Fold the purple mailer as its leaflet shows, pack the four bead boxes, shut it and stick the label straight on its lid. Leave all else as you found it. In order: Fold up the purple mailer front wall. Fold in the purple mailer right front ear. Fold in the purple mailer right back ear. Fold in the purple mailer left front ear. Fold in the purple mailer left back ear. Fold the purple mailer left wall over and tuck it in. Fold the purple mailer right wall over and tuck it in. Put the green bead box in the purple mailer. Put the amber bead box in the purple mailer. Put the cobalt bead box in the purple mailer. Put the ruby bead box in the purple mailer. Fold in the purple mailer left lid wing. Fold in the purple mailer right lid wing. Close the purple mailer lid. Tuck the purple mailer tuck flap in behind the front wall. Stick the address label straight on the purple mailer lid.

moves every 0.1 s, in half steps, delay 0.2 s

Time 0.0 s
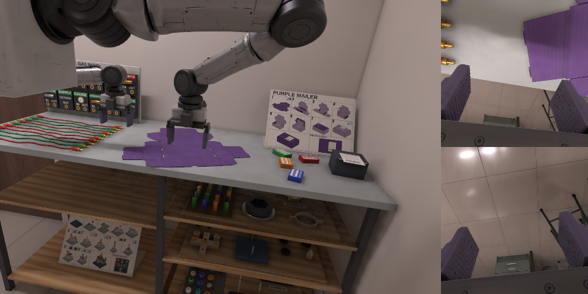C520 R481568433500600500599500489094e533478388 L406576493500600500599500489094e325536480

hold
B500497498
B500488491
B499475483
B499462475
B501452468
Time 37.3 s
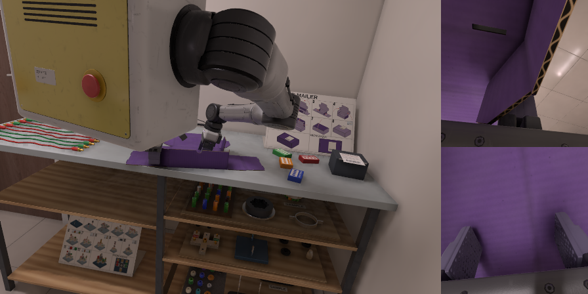C520 R491602499475597497489500599086e547536435 L449600465500600500511500401000e382519498

L524500537500496500500
L532500531500484500500
L537500524500470500500
L539500514500464500500
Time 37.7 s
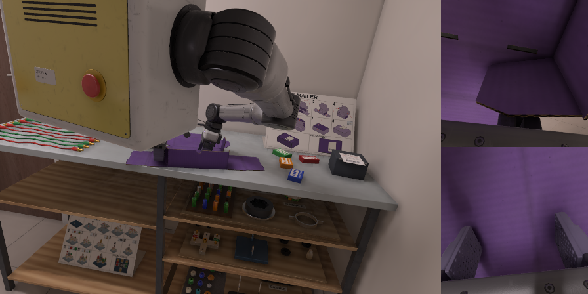C520 R491602499475597497489500599086e547536435 L452600474500600500512500401000e384517499

L543500507500464500500
L547500496500464500500
L548500485500464500500e545512500
L538500480500464500500
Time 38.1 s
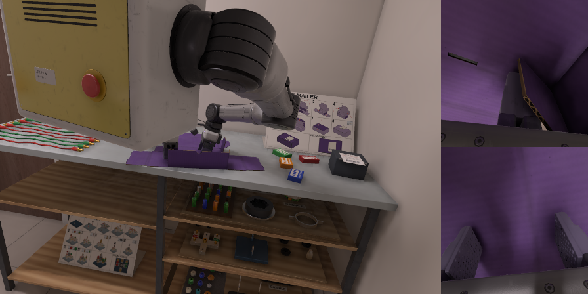C520 R491602499475597497489500599086e547536435 L461600478500600500536500407000e390519500

L527500482500464500500
L518502484500464500500
L514502488500466500500
L508500493500478500500
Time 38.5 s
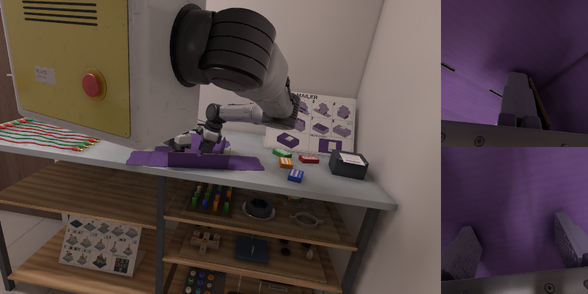C520 R491602499475597497489500599086e547536435 L469600475500600499560500420000e398522499

L501498502
L494498521500488500500
L488496545500478500500
L483494560500470500500
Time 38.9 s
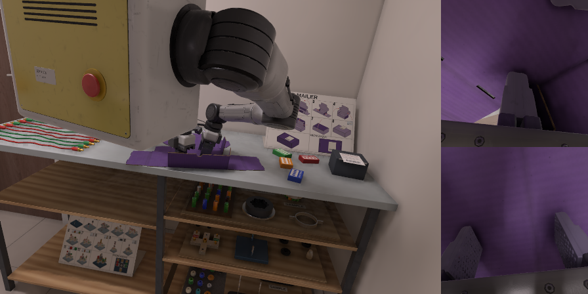C520 R491602499475597497489500599086e547536435 L471600474500600500573500432000e399524499

L477494562500466500500e467488502
L465494557500466500500e459484501
L451492548500466500500
L439492534500466500500
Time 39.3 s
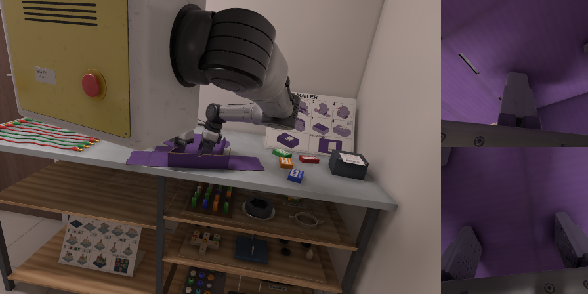C520 R491602499475597497489500599086e547536435 L468599485500600499586500449000e393523499

L433494524500466500500
L433496524501466502500
L434498525501464502500
L437500531500464500500e443488486
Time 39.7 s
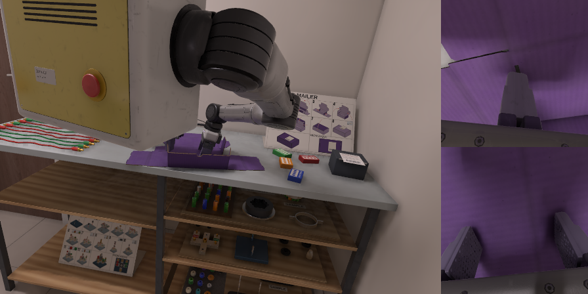C520 R491602499475597497489500599086e547536435 L456597494500600499596500473000e380520498

L438502535500466500500e449484486
L441506538500470500500e452492484
L448512535500474500500
L468522525
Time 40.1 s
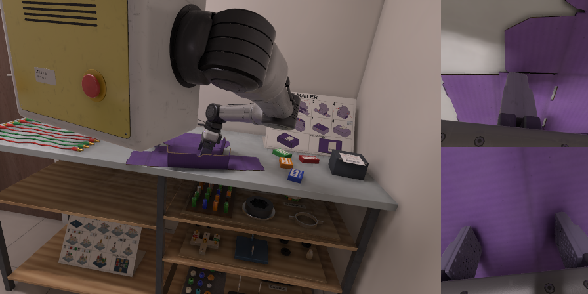C520 R491602499475597497489500599086e547536435 L442597501500600500600500499000e367518494

L489528512500496500500
L500520503
hold
hold
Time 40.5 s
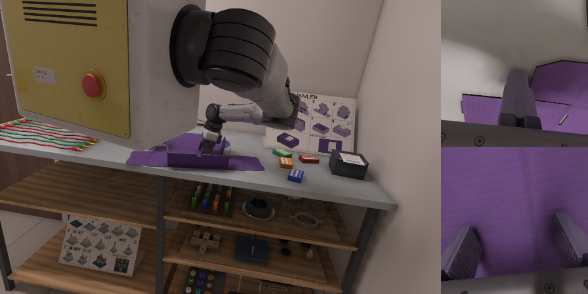C520 R491602499475597497489500599086e547536435 L435601506500600500599500511000e362519492

hold
L506506500
L511512504
L514510504
L510504502
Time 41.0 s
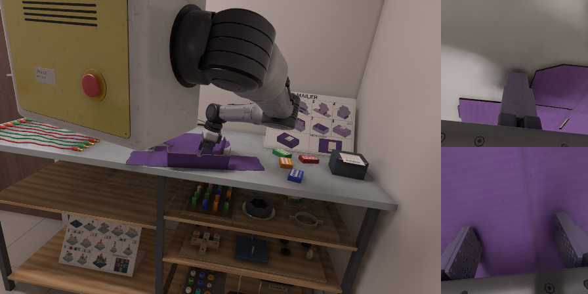C520 R491602499475597497489500599086e547536435 L435603507500600500599500511000e363520492

L508502501
L510502499
L510500499
L510496499
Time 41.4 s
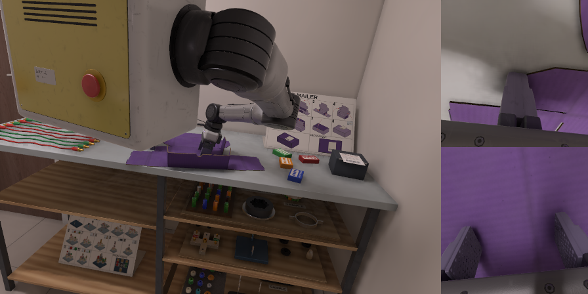C520 R491602499475597497489500599086e547536435 L437604507499600500599501511000e366521493

L510490499
L510484499
L510480499
L513476499
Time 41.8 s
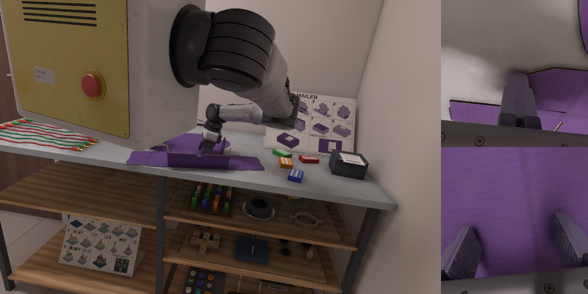C520 R491602499476597497489500599086e547536435 L437603508499600500599501512000e366521493

L518472500
L521468500
L528470499
L534474500e523486512
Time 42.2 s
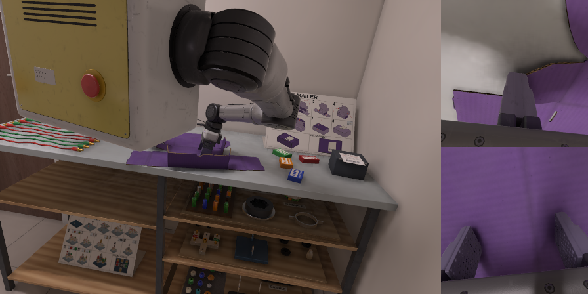C520 R491602500476597497489500599086e547536435 L439598508499600500599501511000e366519494

L543478500
L549484502
L555496502
L551498504
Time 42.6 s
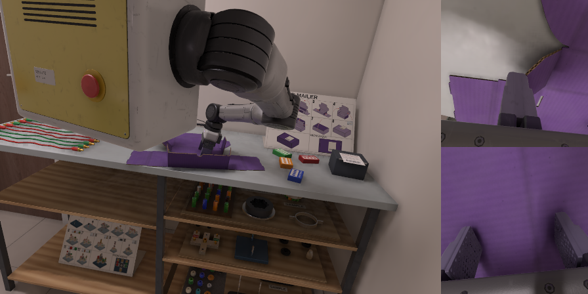C520 R491602500476597497489500599086e547536435 L444591508499600500599501511000e369516496

L548504503
L548510503
L544518502
L538526501
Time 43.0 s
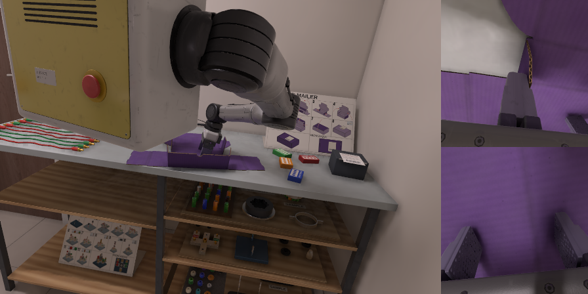C520 R491602500475597497489500599086e547536435 L456590510500600500599500511000e379517498

L530528501
L521528500
L513526499
L507524499e516506500
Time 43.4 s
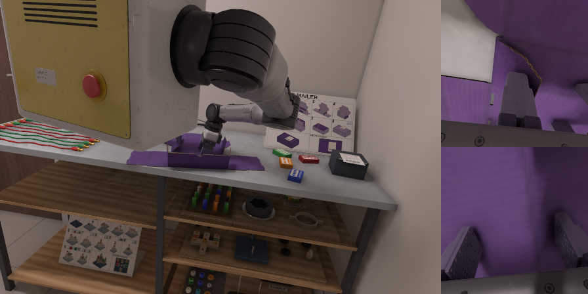C520 R491602500475597497489500599086e547536435 L464595510500600500599500511000e388521499

L504518499
L502510499
L496490498
L493466498500500500540
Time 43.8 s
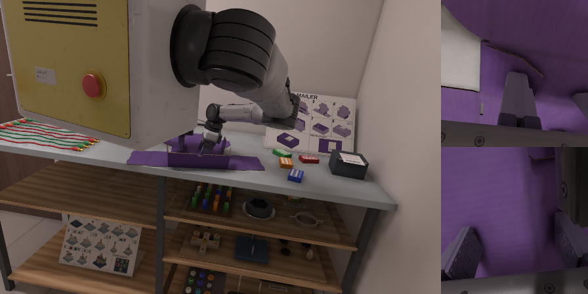C520 R491602500475597497489500599086e547536435 L467600511500600500599500511000e392523499

L490448498500500500540
L490440498500500500540
L492442497500500500540
L493448498500500500540
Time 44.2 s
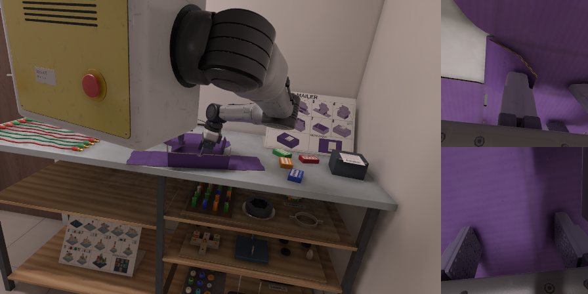C520 R491602500475597497489500599086e547536435 L466594511500600500599500511000e389520499

L493470498498500501540
L496490498498500501533
hold
L500502497
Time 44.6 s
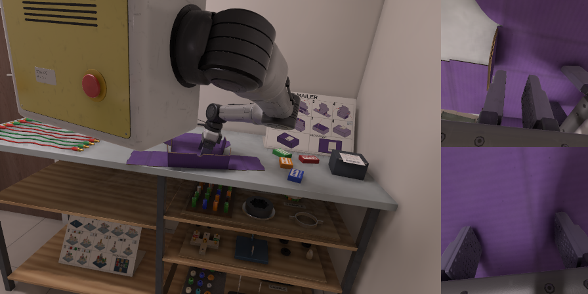C520 R491602500475597497489500599086e547536435 L464583511500600500599500511026e386515500

hold
hold
hold
hold
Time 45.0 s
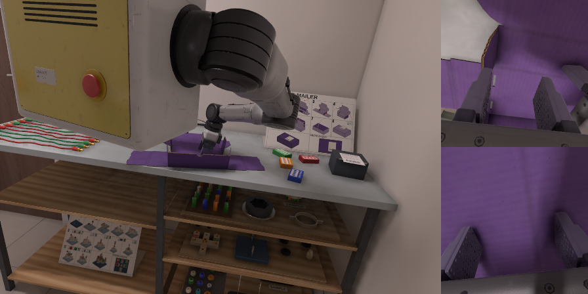C520 R491602500475597497489500599086e547536435 L464583510500600500599500511050e386515500

hold
L497502497
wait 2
L499502498
hold
R499514496500500500493 L497502500497500500500
R500492494 L493506504486500499500
R499462493500500497500 L488508510472500498500e496506498
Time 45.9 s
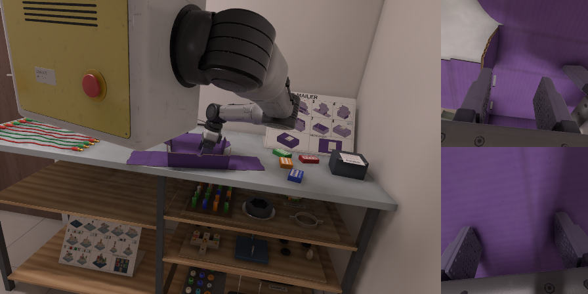C520 R491602500475597497489500599086e547536435 L464583510500600499599500511050e386515500

R501426489502500490500 L486508515465500496500e499508498
R502408477503500485493 L487506519464500495500
R505422448501500483500 L486508517462500496500
R506448418501500483493e547458483 L485510513463500497500
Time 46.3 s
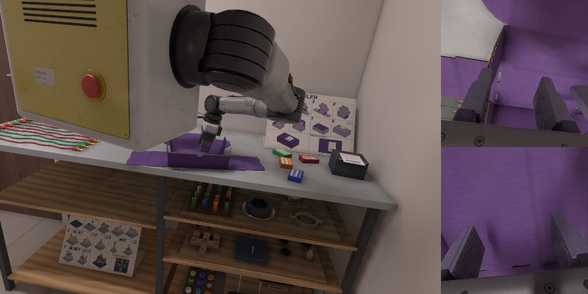C520 R491591497481598498489499599075e550531436 L462584513502598478599500511050e386516500

R509476400501500483500e547468478 L488508513465500496500
R510496396500500482493e542486475 L488506516465500496500
R511520403500500484500e529508475 L485506516465500496500
R507540420499500490493e522518476 L485506516465500496500
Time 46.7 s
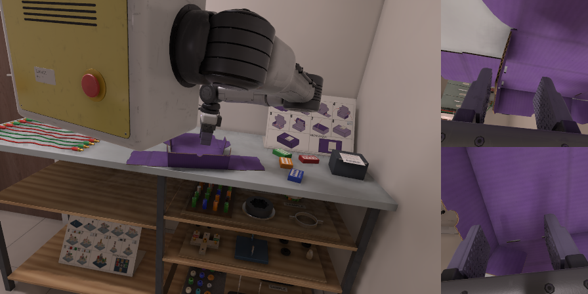C520 R493581479494600500489499599061e559521433 L459586516505588452599500511050e388521499

R503556452 L486506517465500496500
R501558483499500498493 L488504516466500498500
R498542504 L492504509480500499500
R499522514500500500493
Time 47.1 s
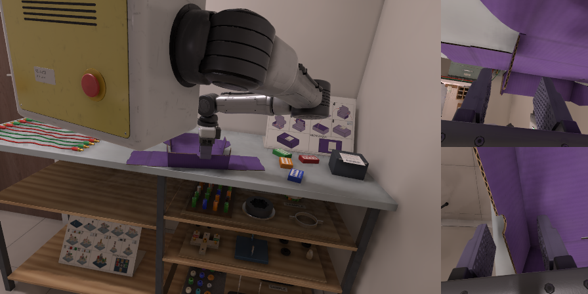C520 R494590466500600500489500599046e564525428 L455587520508571430599500511050e396526498

R500512518 L500500500500500500500
R499510517500500500493 L500500500
R498506510
R498502504500500500493
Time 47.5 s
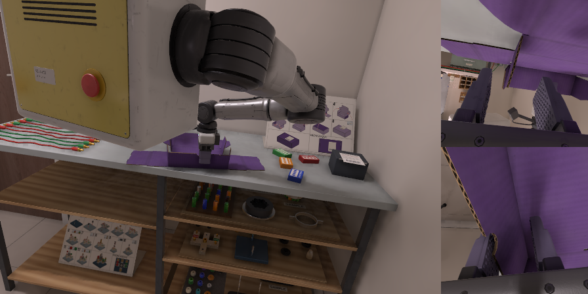C520 R494595468501600500489500599032e562528428 L455587521508567426599500511050e400529497

hold
R500502500500500500493
hold
R500504500500500500494
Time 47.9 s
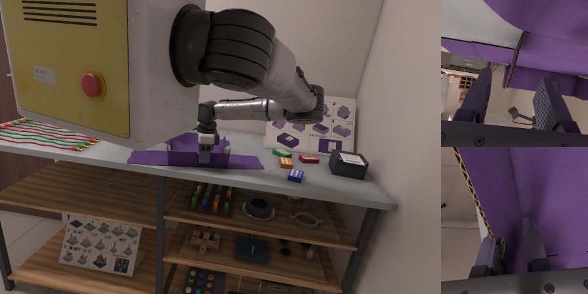C520 R493596469501600500489500599018e561529429 L455587521508567426599500511050e400529497

hold
R500504497500500500497 L500500500
hold
R500502497500500500497
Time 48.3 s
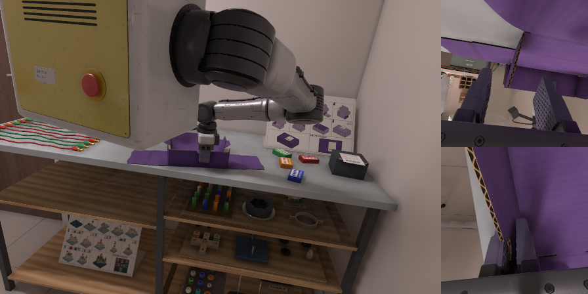C520 R493596470500600500489500599005e561529429 L455587521508567426599500511050e400529497

hold
hold
R499502498497500500504
L501500502
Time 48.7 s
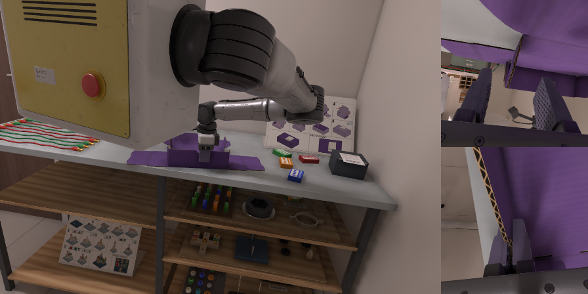C520 R493596469500600501489499599003e561529429 L455587521508567426599500511050e400529497

hold
hold
hold
hold
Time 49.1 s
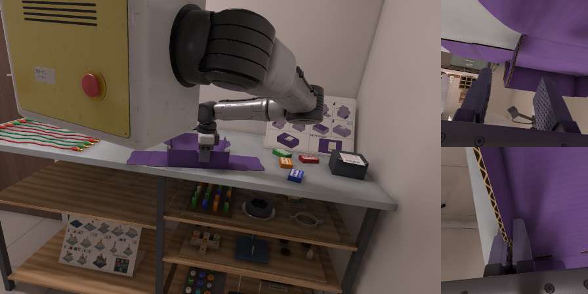C520 R493596469501600500489500599003e561529429 L455587521508567426599500511050e400529497

hold
L503518479500502500493
L506536461
L505540456
L504530468
R500502500500500500500 L503516485
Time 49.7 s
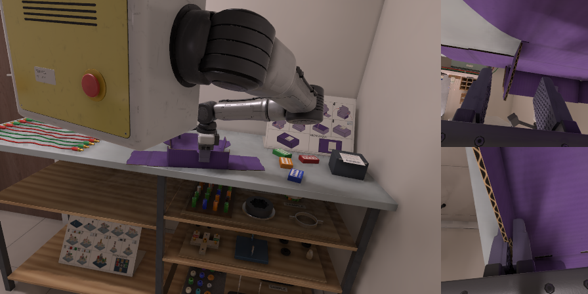C520 R493596469501600500489500599003e561529429 L456592516507567426599500510050e399531497

L500506494500500500493
hold
L500500500500500500493
hold
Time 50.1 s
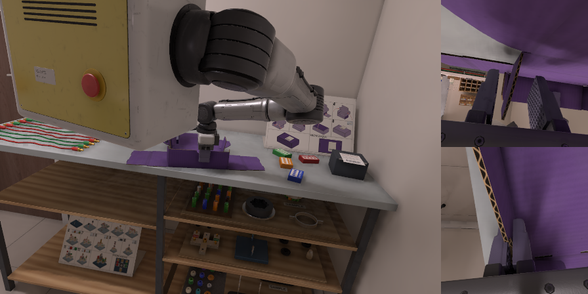C520 R493596469501600500489500599003e561529429 L456595512507567426599500510036e397533496

L500500500500500500493
hold
L500500500500500500493
hold
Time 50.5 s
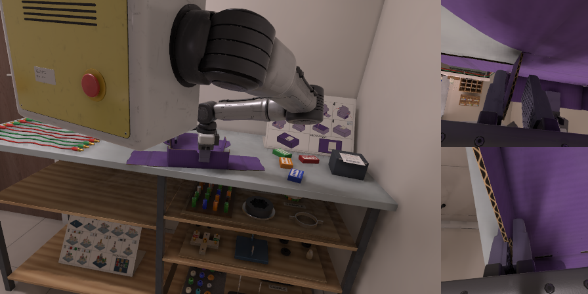C520 R493596469501600500489500599003e561529429 L456595512507567426599500510022e397533496

L500500500500500500494
hold
L500500500498500501497
hold
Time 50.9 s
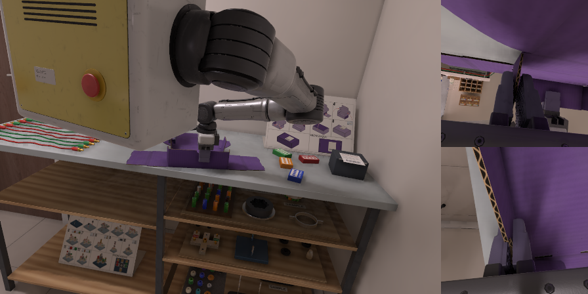C520 R493596469501600500489500599003e561529429 L456595513507567426599500510008e397533496

L500500500500500500497
L500498497504500499500
L500494494508500501500
L501492492514500501500
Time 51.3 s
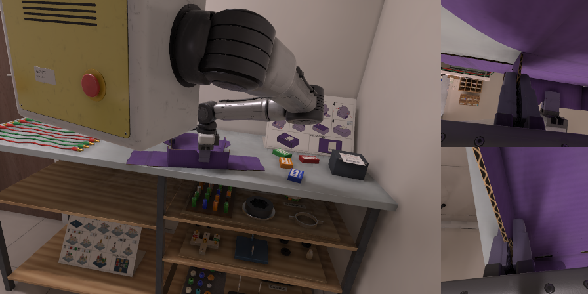C520 R493596469501600500489500599003e561529429 L456595513507567426599501510002e397533496

L501490489520500501500
L503488485525502502500e464470507
L503486482527502503500
L502488477528502502500
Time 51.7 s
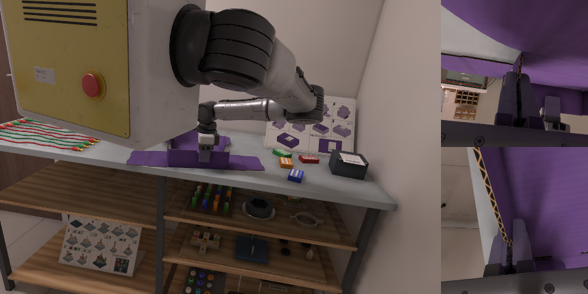C520 R493596469501600500489500599003e561529429 L456593511507577436599500511002e391530496

L503490473528502502500
L503492473527502503500
L505494472527504503500
L506496471527504503500
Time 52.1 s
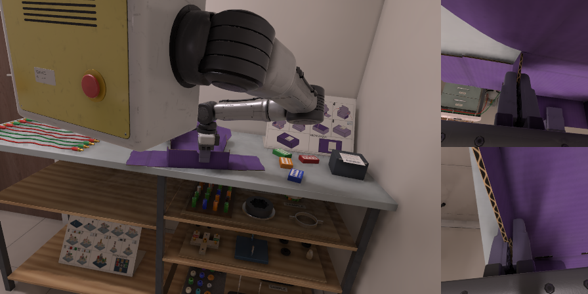C520 R494596469501600500488500599003e562529429 L456591508505590456599501512002e384524498

L507498468525504502500
L507500465525504502500
L508502464524506503500e503488503
L508504464521506503500e511492504
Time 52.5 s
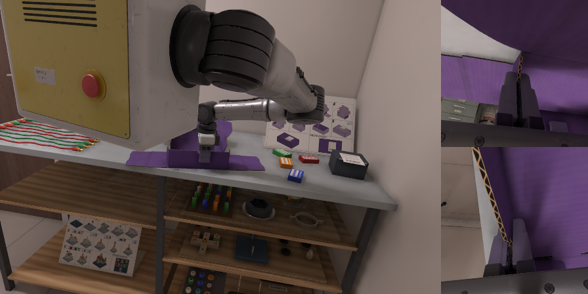C520 R494596468501600499487501599003e562529429 L457590504502598480599500513002e380520498

L508506464521506503500e514496504
L508510461521506503500
L507516459521506503500
L507522459521506503500
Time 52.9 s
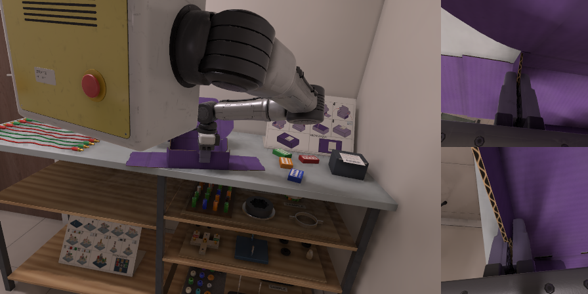C520 R494596468501600498487502599003e562529429 L457589499499600505599500513002e380517498

L507526462520506504500
L508530467517504504500
L506532473511504504500
L504530480501506502500
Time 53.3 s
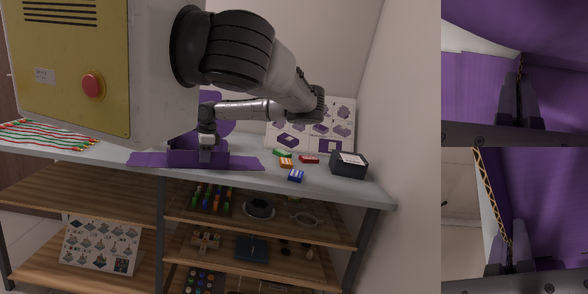C520 R494596468501600498487502599003e562529429 L458590495497596527599500513003e384518499

hold
hold
hold
L503524492
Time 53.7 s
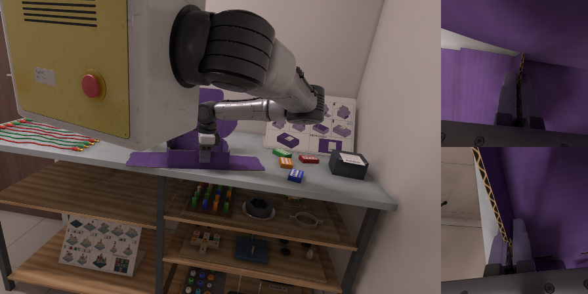C520 R494596468501600498487502599003e562529429 L458591493496594534599500512002e387520499

R497502508506506500531
hold
hold
hold
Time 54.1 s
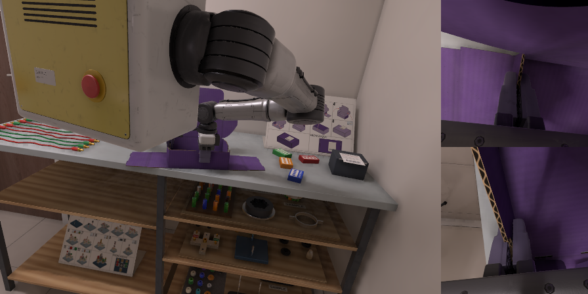C520 R494596468501600498487502599003e562529429 L458592492496594534599500512002e387520499

hold
hold
hold
R503500497500500500500
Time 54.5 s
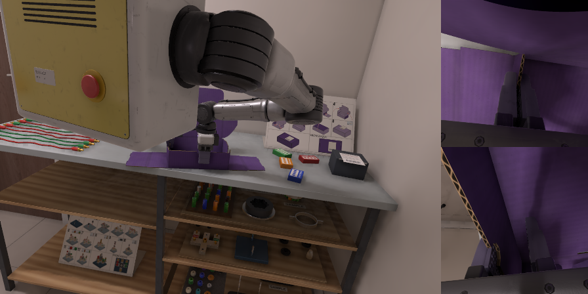C520 R493596470500600500489500599032e561529429 L458592492496594533599500512002e387520499

R503500495500500500526
R509498479
R510492465
R509480471499504498500
R505466488499512498500
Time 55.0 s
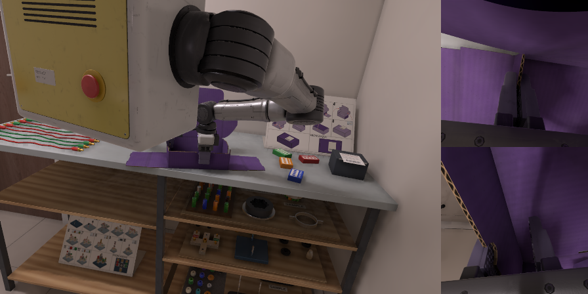C520 R493596468500600501490499599034e562529428 L458592492496594533599500512002e387520499

R503464497500522500500
R504470499500530500500
R508474501498536501500e506484500
R510474505498536501500e506484500
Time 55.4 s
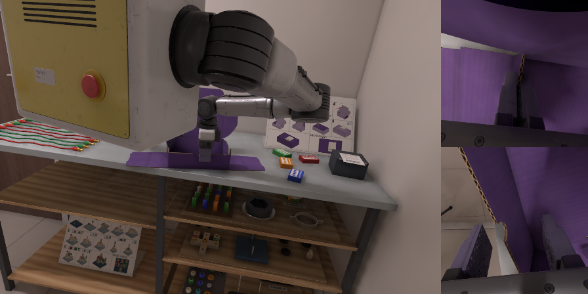C520 R494589465501600501499499600060e565527427 L458592492496594533599500512002e387520499

R512476508500536500500e506492498
R515480511500536500500
R517486514500534500500
R519490516499534498500
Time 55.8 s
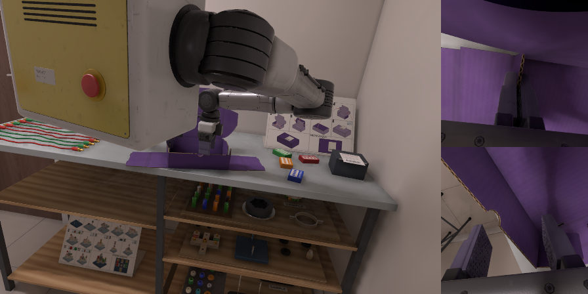C520 R496584467500600500526500597060e566524426 L458592492496594533599500512002e387520499

R520494517499536498500
R521496519500536500500
R521496519500534500500
R521496519500534500500
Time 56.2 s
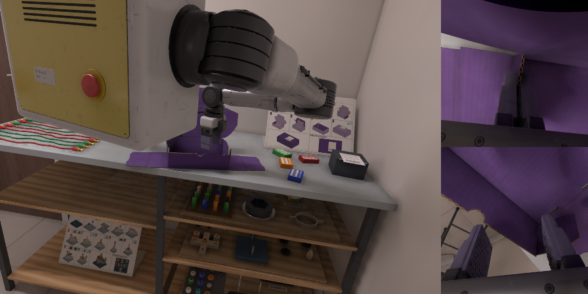C520 R499581471500600500551500586060e567524426 L458592492496594533599500512002e387520499

R521498519500536500500
R520498517500536500500
R520498517500534500500
R521500519500534500500
